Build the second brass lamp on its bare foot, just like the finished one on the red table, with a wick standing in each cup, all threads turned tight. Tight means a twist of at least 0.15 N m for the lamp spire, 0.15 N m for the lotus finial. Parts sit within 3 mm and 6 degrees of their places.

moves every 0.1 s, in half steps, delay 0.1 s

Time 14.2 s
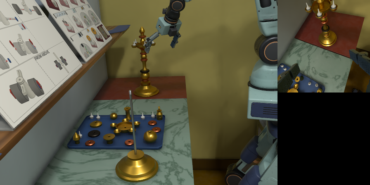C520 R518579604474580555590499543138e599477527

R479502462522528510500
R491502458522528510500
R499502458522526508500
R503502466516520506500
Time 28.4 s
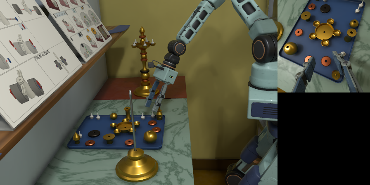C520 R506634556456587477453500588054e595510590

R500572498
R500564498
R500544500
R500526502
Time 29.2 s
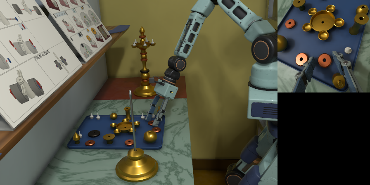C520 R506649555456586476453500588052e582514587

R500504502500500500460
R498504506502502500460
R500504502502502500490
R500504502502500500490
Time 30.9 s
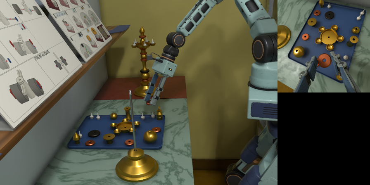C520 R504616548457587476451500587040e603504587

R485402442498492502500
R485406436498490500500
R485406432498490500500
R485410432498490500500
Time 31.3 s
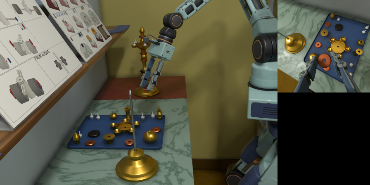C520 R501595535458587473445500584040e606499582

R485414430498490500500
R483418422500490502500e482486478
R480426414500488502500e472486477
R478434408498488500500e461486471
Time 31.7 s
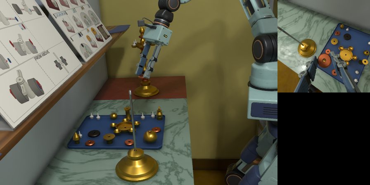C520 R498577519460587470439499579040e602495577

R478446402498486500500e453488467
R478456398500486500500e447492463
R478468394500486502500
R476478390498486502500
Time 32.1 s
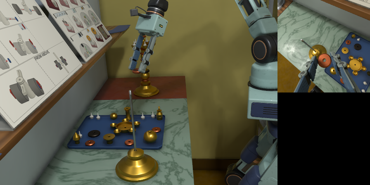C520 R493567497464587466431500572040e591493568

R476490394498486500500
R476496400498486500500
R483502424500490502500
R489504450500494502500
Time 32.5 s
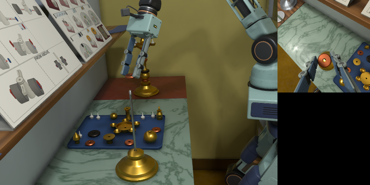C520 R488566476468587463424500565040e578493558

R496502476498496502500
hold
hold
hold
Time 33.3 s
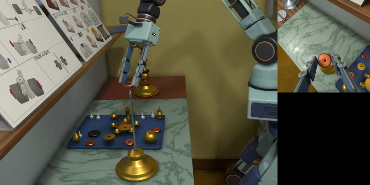C520 R487573473468586461423500564040e574495558

R502532500
R500538500
R498562500
R500584500
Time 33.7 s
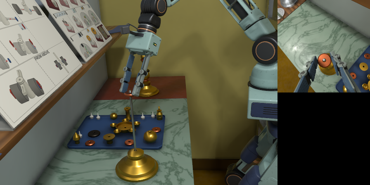C520 R487583473468586461423500564040e571497558

R500596500
R500602500e464524491
R500604500e460528487
R500604500e460526479
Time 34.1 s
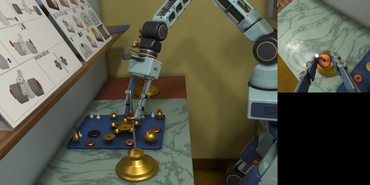C520 R487605473468586461423500564040e564502555

R500602500
R500596500
R500580500
R500556500
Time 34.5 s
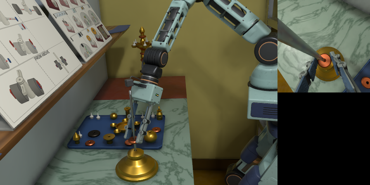C520 R487626473468586461423500564040e555507549

R502536500
R500520500502500500514
R500508500
R500500500500500500500
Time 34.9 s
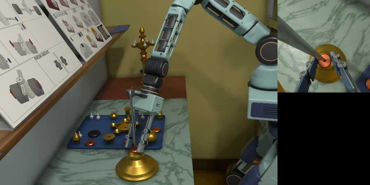C520 R487631473468587462423500564046e553508545

hold
hold
hold
R516494520
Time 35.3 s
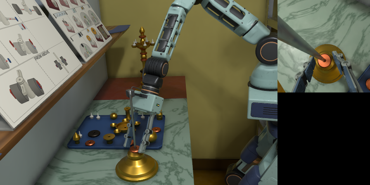C520 R487631473468587462423500564054e553508545

R531488543500500500503
R537488571500502500500
R536498593500504498508
R528510606500504500500
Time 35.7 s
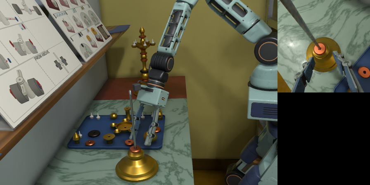C520 R495629487467587462424500565063e561504555

R522520612500506500505
R522522608500506500500
R526520600500506498500
R523516578e539522565
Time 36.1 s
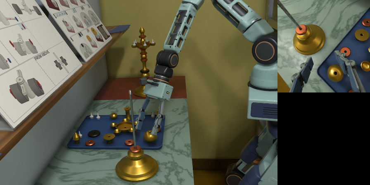C520 R501634512466587464428500569068e571507572

R517512554500504500500e529516543
R508506524
R502502506502500500503
hold
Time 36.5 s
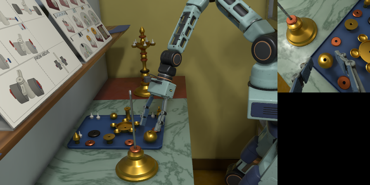C520 R502635517465586464428500570069e575509578

hold
hold
hold
R502522502
R502544504
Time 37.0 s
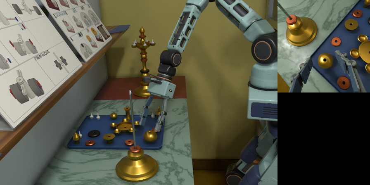C520 R502635517465587464428500570071e573509577

R500550502
R500542502
R500526502
R500516500
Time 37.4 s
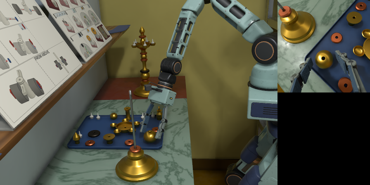C520 R503645517465586464428500569071e566511571

hold
R500502500
hold
R500500500500500500460
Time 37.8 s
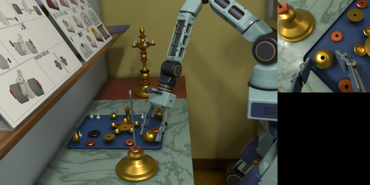C520 R503646518465587464428500570071e565511570

R500500500500500500460
R500500500500500500460
R500500500500500500460
R500500500500500500490
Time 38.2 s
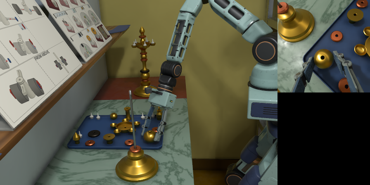C520 R503646517465587464428500570057e565511570

R500500500500500500490
R500500500500500500490
hold
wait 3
R500474500
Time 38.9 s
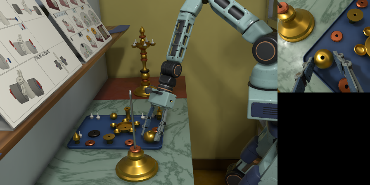C520 R503646517465587464428500570057e565511570

R500444500
R498408498
R498386496
R496382492
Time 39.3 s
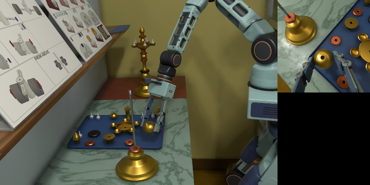C520 R503629517466587465428500570056e579508579

R496382486
R496382484
R496382486e548486511
R494384484e540490509
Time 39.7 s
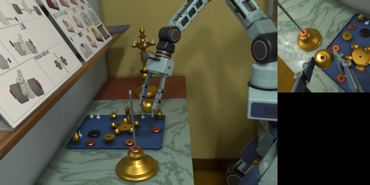C520 R502605514466587465428500569056e591503582

R492384482e532486499
R492386472498498502500e522482488
R487388462
R483398446498498500500
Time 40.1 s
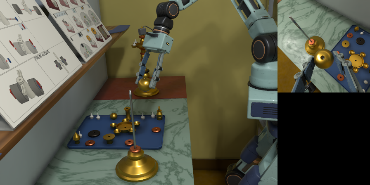C520 R500581509466587465427500569056e596499580

R477410430498496500500
R470430415498496502500
R468448403498496502500
R468468397498496502500
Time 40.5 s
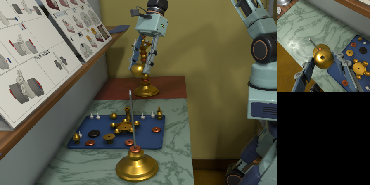C520 R494566491468587463425500566056e587495569

R470484405498496502500e441500449
R475494424498496502500
R483500452
R492498476
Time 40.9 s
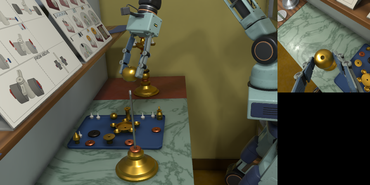C520 R488565475469587462424500564056e576495559

R498496494498500502500
hold
hold
R500516502
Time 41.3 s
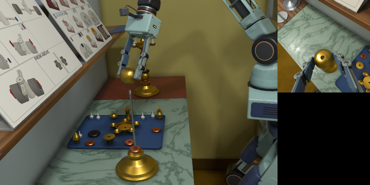C520 R488565474468587462424500564056e576495559

R500534502
R500536502
R500524500
R502526500
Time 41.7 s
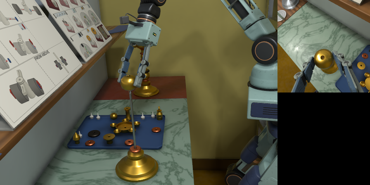C520 R488573474468587462424500564057e574496559

R502536502
R502556502
R500576500
R500590500e470522499
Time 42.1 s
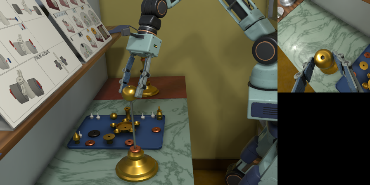C520 R488585474468587462424500564057e571498559

R500596502
R500600502
R500596500
R500594500
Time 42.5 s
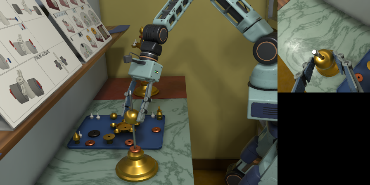C520 R488607474468586462424500565057e563503556

R500590502
R500570502
R500550502
R500530500
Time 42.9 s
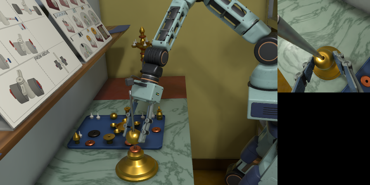C520 R488624474468587462424500564057e556507550

R500518500500500500513
R500506500
hold
hold
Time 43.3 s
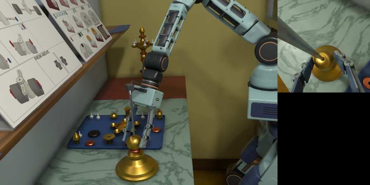C520 R488626474468586461424500565070e555507549

hold
hold
R516494518e512494518
R529488537e531484533
R535482563500502500500e545476543
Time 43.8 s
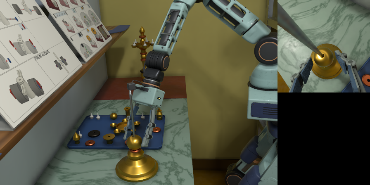C520 R491625478468586462424500565070e558506553

R529482577500508500500e553478551
R498492588500518500500
R462506587500524500500
R437514579500528498500
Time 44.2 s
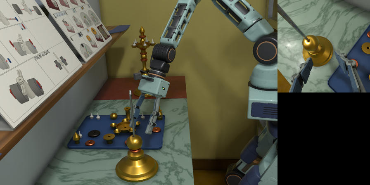C520 R491623495463586465432500573070e566503560

R429516577500532498500
R425516575500532500500
R427516573500532500500
R427516573502532500500
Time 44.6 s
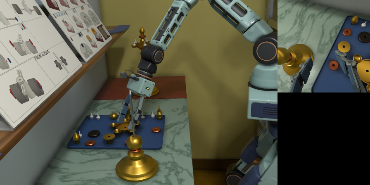C520 R475627512457587474451501587070e562507561

R427516573502530502500
R427516573502530502500e472526493
R427516575500532502500
R429516571500532500500
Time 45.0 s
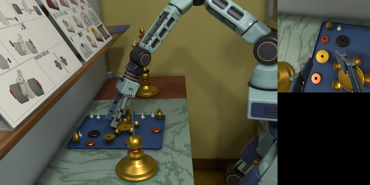C520 R459631528452587485472501596070e556513560

R437514565502528500500
R451510549502522502500
R467506535500514502500
R484502516500506502500
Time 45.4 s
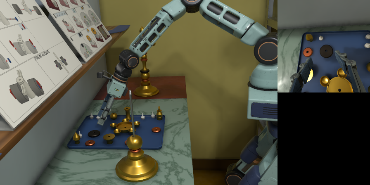C520 R448633539451587493488501599070e551519559

hold
hold
hold
hold
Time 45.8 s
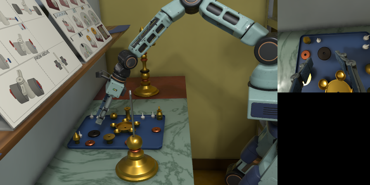C520 R448633540450586494489500599070e551519559

R488518498
R478536496500502500500
R468552497
R466556497
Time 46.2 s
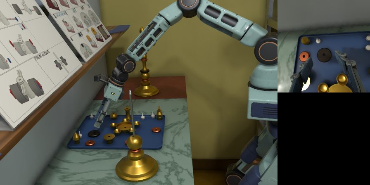C520 R443640539450587494490500599070e546525558

R474552498
R484538498
R494524498
R498514500
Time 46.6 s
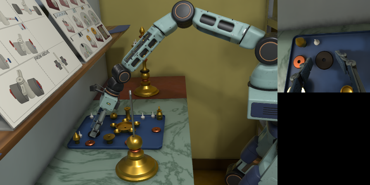C520 R439649539450587494489500599070e542533556

R500506502
hold
hold
R500502500500500500460
R500502500500500500460
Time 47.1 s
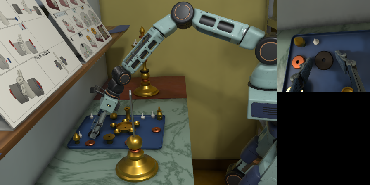C520 R439649539450586495490500599070e541533556

R500502500500500498460
R500502498500500498460
R500504500500500500490
R500504500500500500490
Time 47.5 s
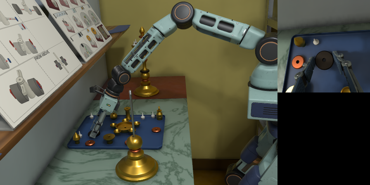C520 R439649539450587495490500599055e542533556

R500504500500500500490
hold
hold
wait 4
R506480500
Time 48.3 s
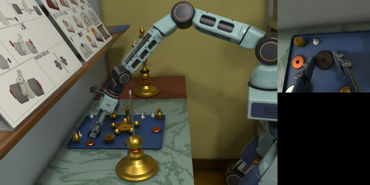C520 R439649539450586495490500599055e542533556

R516452502
R532420503e540436519
R550406505e552422521
R556402503e562416517
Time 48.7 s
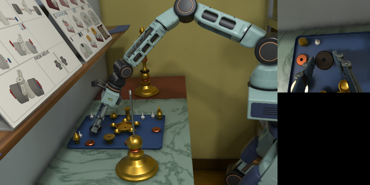C520 R445638540450586495490500599055e549520558

R556402499500496500500e566424515
R550400485500492498500e564434513
R541400467500488498500
R529406447500484500500
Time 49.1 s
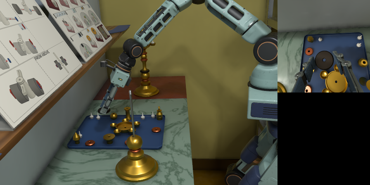C520 R456616538450587494486499599055e563505560

R521410434498480500500
R517412426498478500500
R517412426500476500500
R521412424500476500500
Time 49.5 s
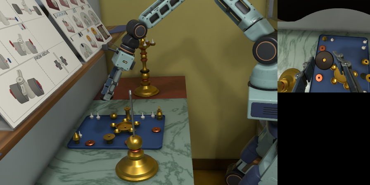C520 R461597524452587486472500596055e570499559

R523412428500476500500e522486504
R525414428498476500500
R527414428498476500500
R531418427500476500500
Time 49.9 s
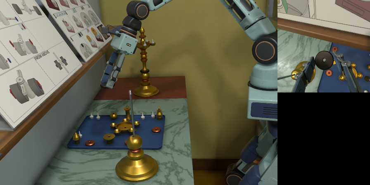C520 R467577506456587477453500589055e575495559

R537424423500474500500
R547446417498472500500
R554468413498470500500
R560486409500470500500
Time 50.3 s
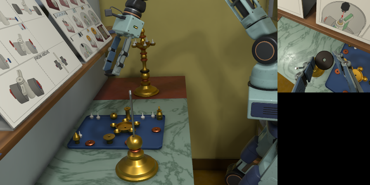C520 R475565491461587469438500579055e578492556

R558498415500472500500e498500498
R547502435498478500500
R533502457498484500500
R516500480
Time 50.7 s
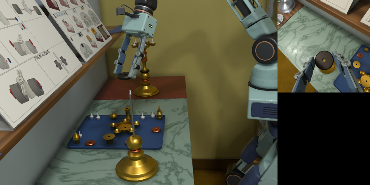C520 R486565475467587463425500566055e578492555

hold
hold
hold
R500520500
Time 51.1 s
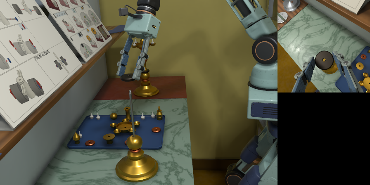C520 R487565473468586462424500565055e578492555

R500540500
R498544500500498500500
R500538500
R500532500
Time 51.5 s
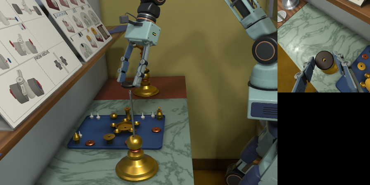C520 R487573473468587461423500564055e575494556

R502534500
R500550500
R500572500
R498590500e468522499
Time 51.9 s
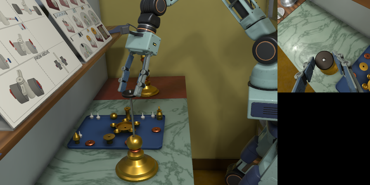C520 R487583473468587461423500564055e572495555

R498602500e462526495
R498604500e460524487
R500602500e460524481
R500582500e466522483
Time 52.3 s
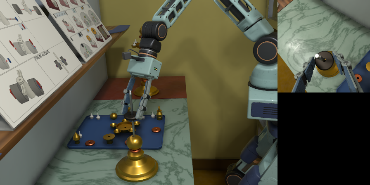C520 R487605473468586461423500564055e563501553

R500560500e474518482
R500536500e484510488
R500520500500500500513e492506492
R500508500e496502496
